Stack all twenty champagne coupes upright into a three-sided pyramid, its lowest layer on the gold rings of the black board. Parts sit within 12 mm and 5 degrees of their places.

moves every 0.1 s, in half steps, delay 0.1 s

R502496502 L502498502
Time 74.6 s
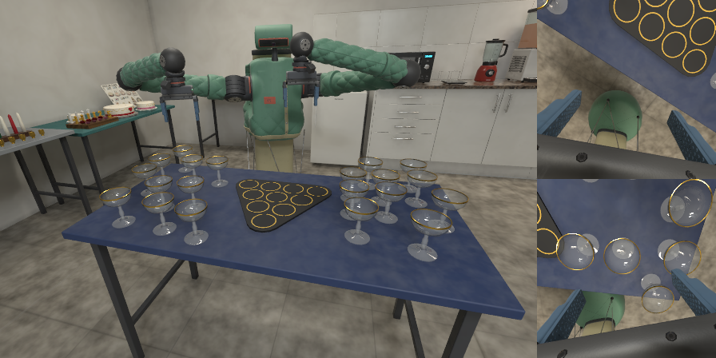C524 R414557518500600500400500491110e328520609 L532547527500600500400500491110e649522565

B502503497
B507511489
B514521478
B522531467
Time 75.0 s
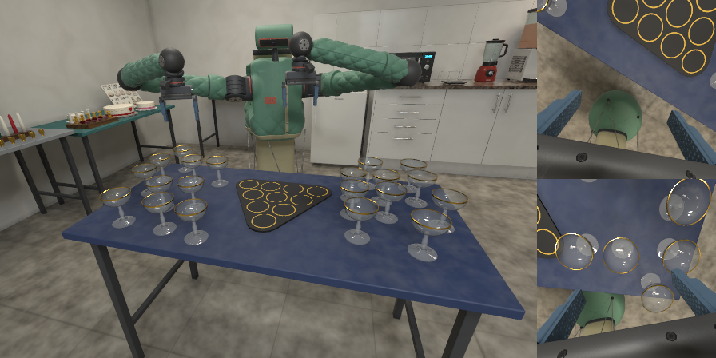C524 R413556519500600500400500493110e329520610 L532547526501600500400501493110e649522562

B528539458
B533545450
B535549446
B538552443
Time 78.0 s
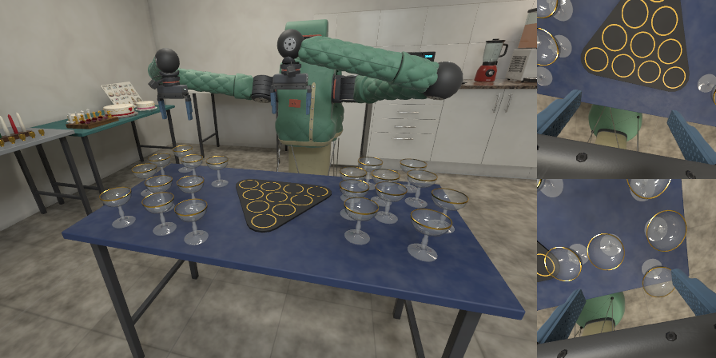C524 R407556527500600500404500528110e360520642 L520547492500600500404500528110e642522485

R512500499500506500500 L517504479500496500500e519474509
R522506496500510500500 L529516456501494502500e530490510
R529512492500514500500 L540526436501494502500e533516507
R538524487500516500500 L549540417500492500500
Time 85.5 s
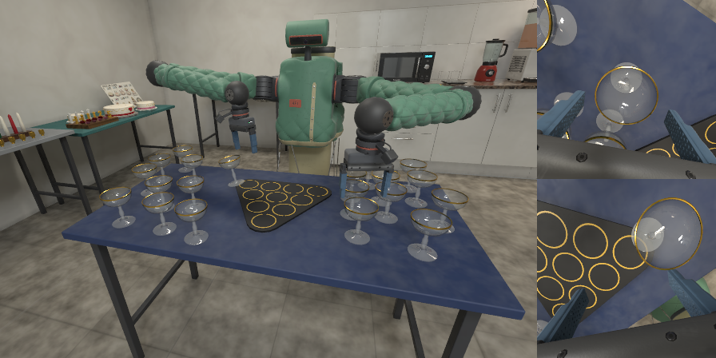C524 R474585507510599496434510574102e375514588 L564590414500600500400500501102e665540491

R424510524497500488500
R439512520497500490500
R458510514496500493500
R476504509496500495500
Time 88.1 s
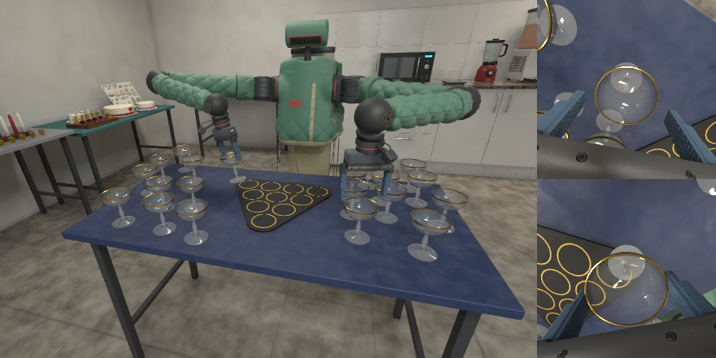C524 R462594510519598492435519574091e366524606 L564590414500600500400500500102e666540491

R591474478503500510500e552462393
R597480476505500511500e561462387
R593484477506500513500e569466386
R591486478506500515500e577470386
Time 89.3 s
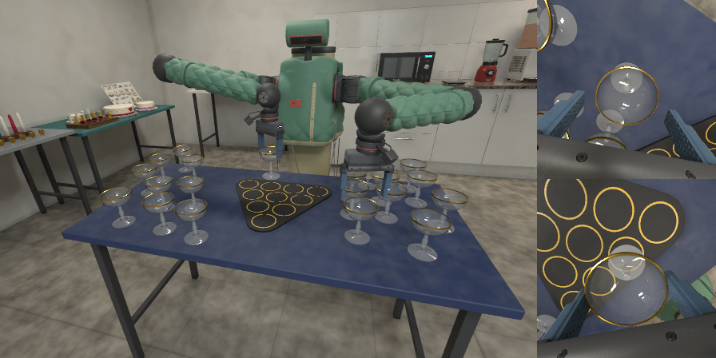C524 R501587499500600500433500575091e394508563 L564590414500600500400500500102e666540491

hold
hold
R497498503
R495498504
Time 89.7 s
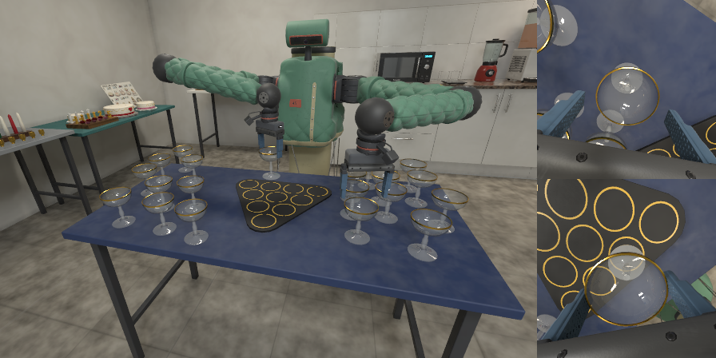C524 R501588499500600500433500575091e394508563 L564590414500600500400500500102e666540491

hold
R499496502
R501496502501500502500
R501498502 L499498502
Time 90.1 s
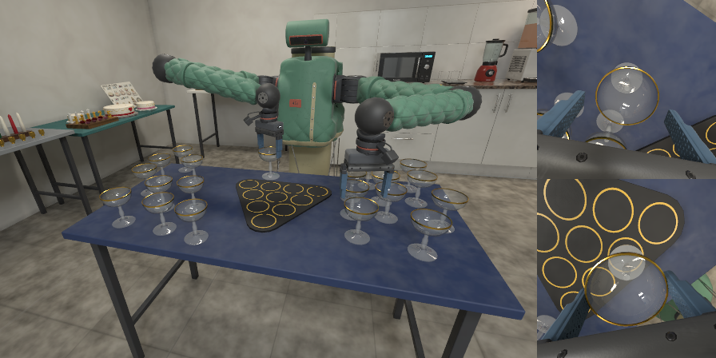C524 R500588499500600500433500575091e394508563 L564590414500600500400500500102e666540491

R498510501 L497510503
R496526501 L494524502
R496538501 L494536502
R499540502 L499538502
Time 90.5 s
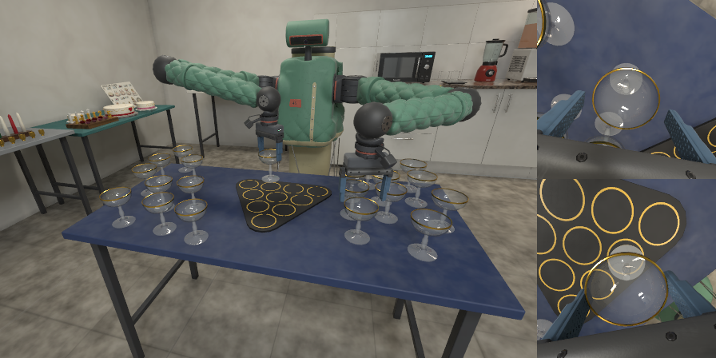C524 R500592499500600500433499575091e394509562 L564593414500600500400500501102e665541491

R499532502 L501530502
R499520502e504514491 L501518502
R499510502 L499510502
R499502502498500501511 L499504504500500500485
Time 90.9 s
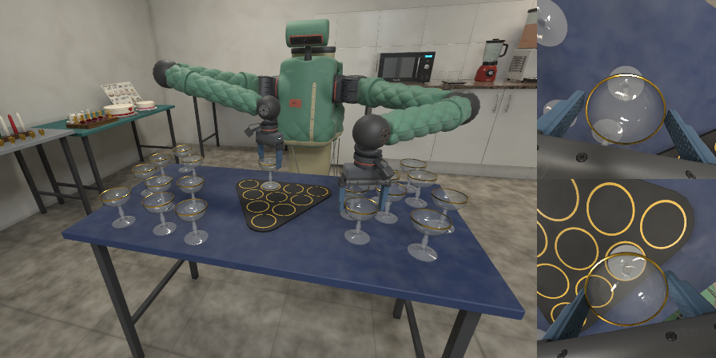C524 R500598499500600500433499575091e394513561 L564600414500600500400500500102e665544491

R499500502
L499498502
hold
R501496502
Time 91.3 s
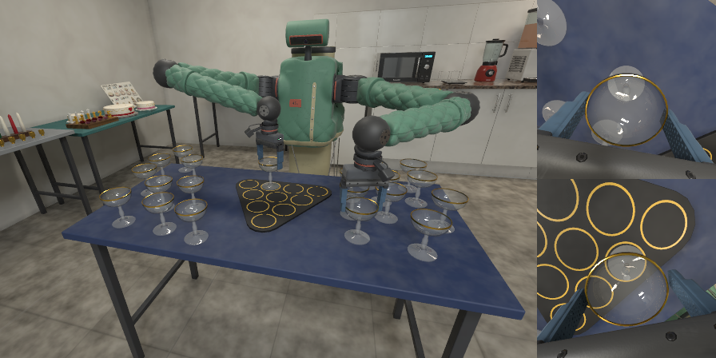C524 R500599499499600500433500575102e394513561 L564601414500600500400500500090e665545491

R501488502 L499488502
R499474502 L497478503500500500496
R495454504 L487460514
R487442506 L477448528
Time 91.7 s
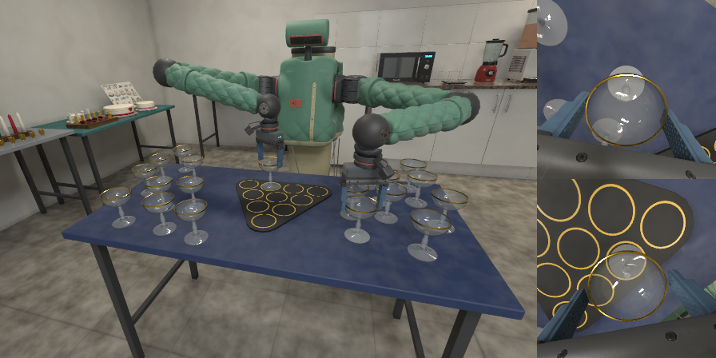C524 R500596499499600500433500575102e394512561 L564598414500600500400500500090e665544491

R466442512 L459444545499494498500
R442454517e464490548 L444454558499486498500
R417470522e452500564 L432466568500480500500
R403482526e446512572 L431474572500474500500
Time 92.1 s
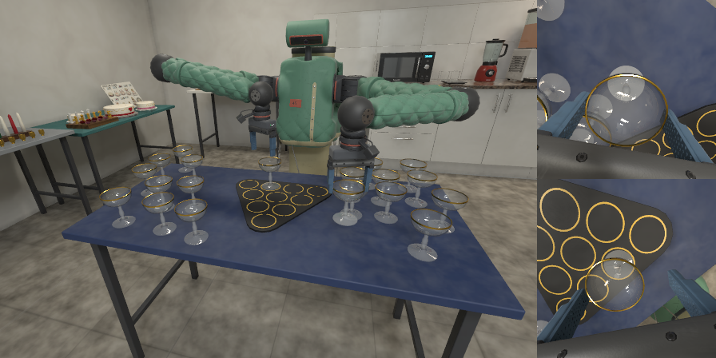C524 R492585501499600499433500575102e389508569 L554589424500600500400500494090e663540490

R398494528e443522577 L432478574500468500500
R396500528e444526581 L432480576500466500500
R398506528e450528579 L432486574501466502500
R397508526e456528577 L430488574501464502500
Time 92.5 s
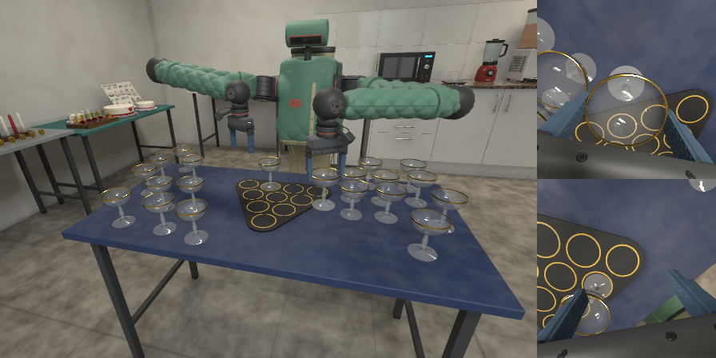C524 R470585507500600500433500575102e377510586 L540585439500600500404500472090e658539488

R399508525e460528576 L432492574500464500500
R400508527e462530578 L432492574500464500500
R400508527e469528573 L433496571500464500500
R400508527e473528572 L434498573501464502500e441500484
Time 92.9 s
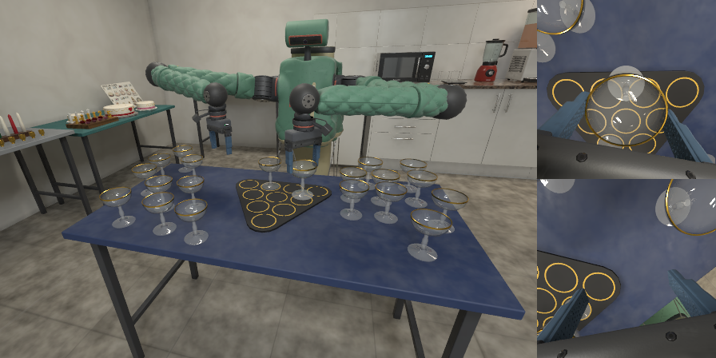C524 R449587512500600500433500575102e368516605 L525584454500600499415500448090e649538485

R399508525e475528572 L434502573501464502500e440500486
R401506526e480530566 L437502570500464500500
R409504524e484522561 L444506564502466499500
R425502520 L455508553500470500500
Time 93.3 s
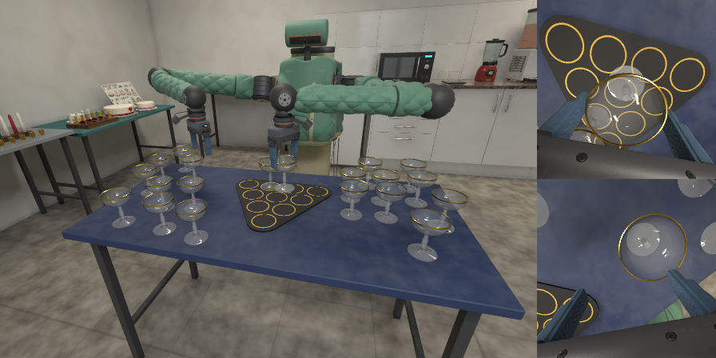C524 R427589517500600500433500575102e362522623 L511585469501600499431500427090e638537482

R448498513 L469508538501476502500
R469496509 L483506521501484502500
R489496505 L496504507501490502500
L501500504500496500500
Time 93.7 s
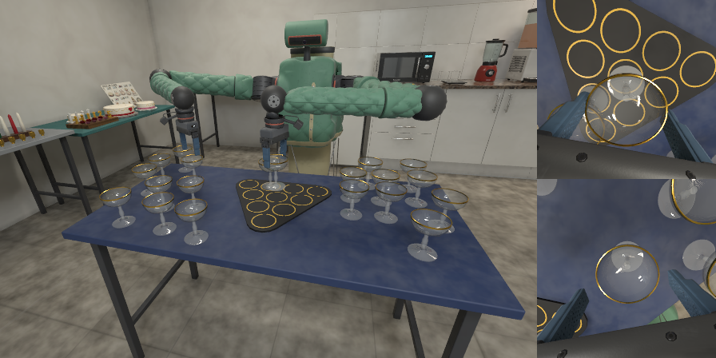C524 R417590520500600500433500575102e360524632 L505588476500600500443500418090e632538481

R502496501
hold
hold
hold
R504496501
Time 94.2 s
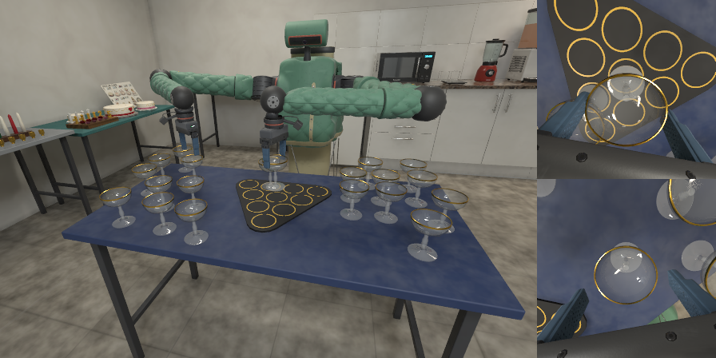C524 R417590520499600500433500575102e360525632 L505588476500600500444500417090e631538481

hold
R504496501
hold
hold
hold
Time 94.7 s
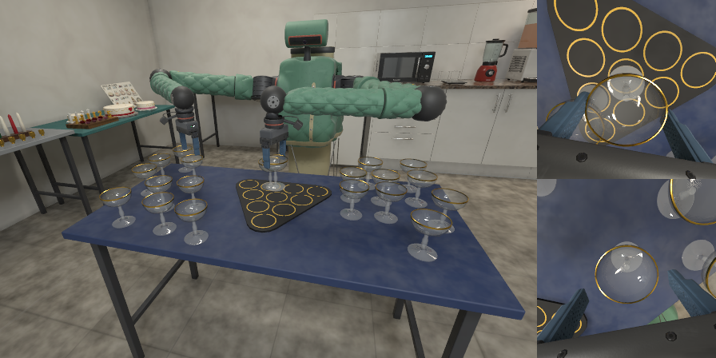C524 R417590520499600500433500575102e360525632 L505588476500600500444500417090e631538481

R502510501 L506510500
R502526501 L508526500
R502538501 L506538500
R502538501 L504540501
R501530502 L502532501
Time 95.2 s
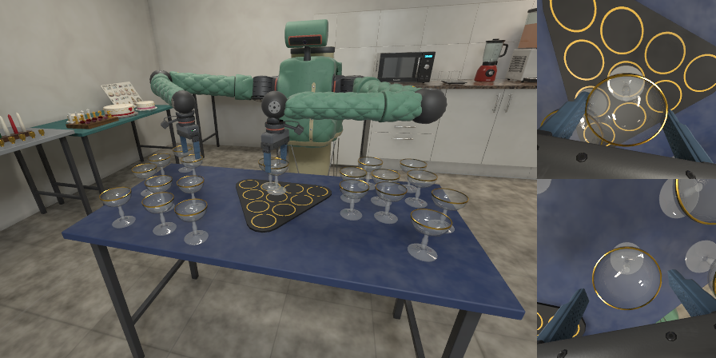C524 R417595520499600500433500575102e360526632 L506593475500600500444500417090e632541481

R502520501 L502522501
R502510501500500500500 L502510501
R502504501500500500485 L502504501500500500512
R501500502
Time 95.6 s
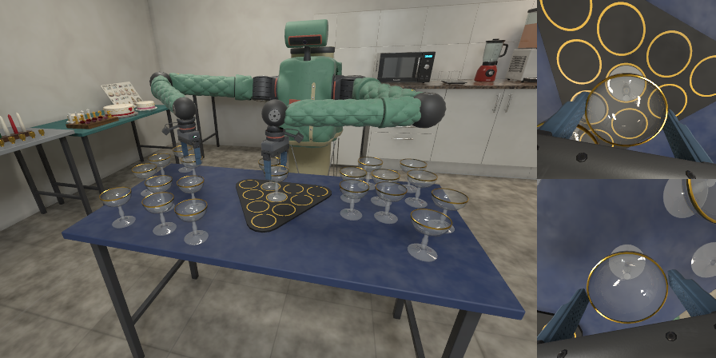C524 R417600520500600500433500575102e360528631 L506598475500600500444500417090e632544481

hold
R502500501
R502498501 L502496501
R502488501e504490484 L502486501
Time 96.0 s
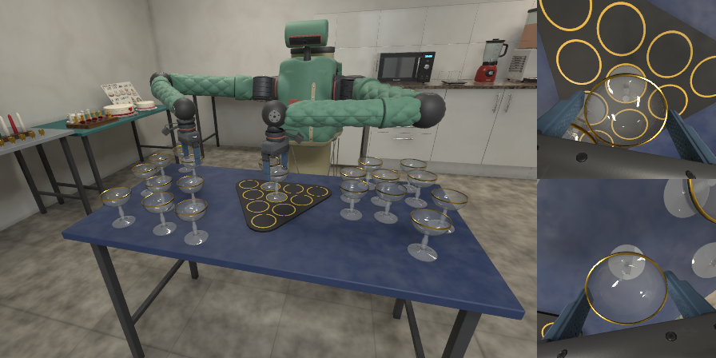C524 R417600520500600500433500575090e360528631 L506599475500600500444500417102e632544481

R506476500 L502472501
R524462489 L507454502
R543454477500500500500 L517444501
R569458463500502500500 L546446499500492500500
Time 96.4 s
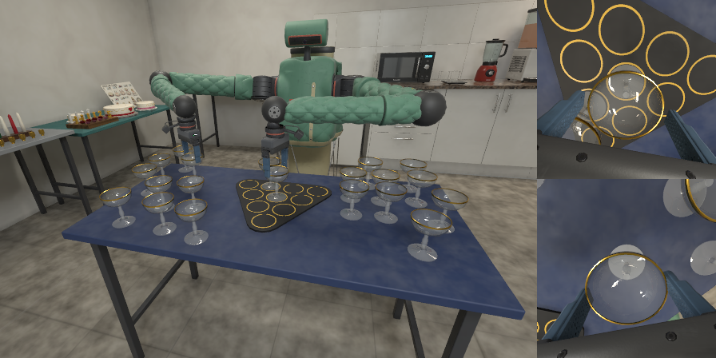C524 R419597519500600500434500575090e360526630 L506594475500600500444500417102e633542481

R587466454500506500500e525468405 L575458499500482500500
R598474449500510500500e532468393 L597472497501472502500e585490521
R599478446500512500500e535474392 L610484497500464500500
R597484447500514500500e540478393 L613494496500460500500
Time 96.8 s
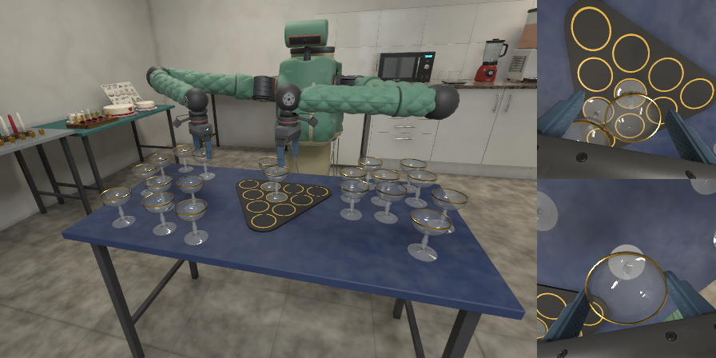C524 R435590509500600500437500577090e365519613 L520585475500600500454500411102e646537484

R597488447499518498500e547478390 L614500498500460500500
R597488447500518500500e552480391 L614504498500460500500
R599490446500518500500e556484392 L614506498500460500500
R601492446498518501500e561488393 L616510498500460500500
